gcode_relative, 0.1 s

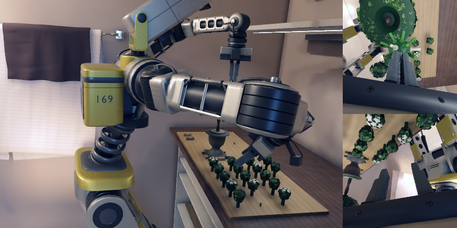R 318 -205 933, -23 64 -74, -78 -58 -26, 41. L 427 75 1123, 0 -1 -100, 85 -53 0, 4. Base. Camera -163 -886 1255, 33 91 -25, 94 -33 6

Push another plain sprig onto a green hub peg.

T1 G91 G1 X-5.0 Y-10.5 Z-12.8 A-3.2 B2.2 C-0.6 S41.3
T2 G91 G1 X0.0 Y0.0 Z0.0 A0.0 B0.0 C0.0 S0.0
